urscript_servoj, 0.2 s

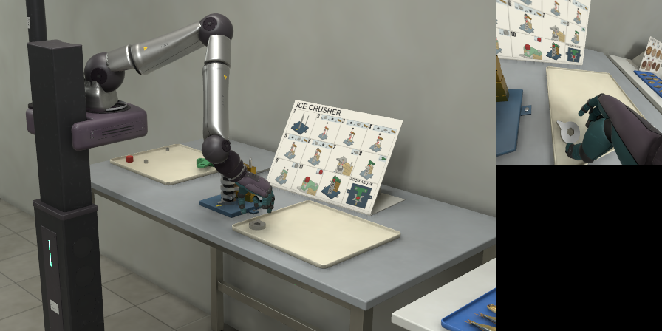R joints 51 69 -36 102 -66 -60 62, 258 -430 59, 15 19 -97, 78 -63 0, 37, tips 15 11 124, 15 83 125, 6 43 74, -10 40 66, -22 39 60. Torso joints 860. Base. Camera -1142 -1862 813, 66 69 -30, 72 -69 0
servoj([0.8885, 1.2080, -0.6344, 1.7747, -1.1580, -1.0507, 1.0754])
rq_move(157)
set_thumb([0.015, 0.011, 0.124])
set_index([0.015, 0.083, 0.125])
set_middle([0.006, 0.043, 0.074])
set_ring([-0.010, 0.040, 0.066])
set_little([-0.022, 0.039, 0.060])
set_torso([0.860])
set_base([0.000, 0.000, 0.0000])

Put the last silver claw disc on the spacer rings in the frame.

servoj([0.8890, 1.2194, -0.6309, 1.7659, -1.1537, -1.0487, 1.0704])
rq_move(156)
set_little([-0.021, 0.039, 0.060])
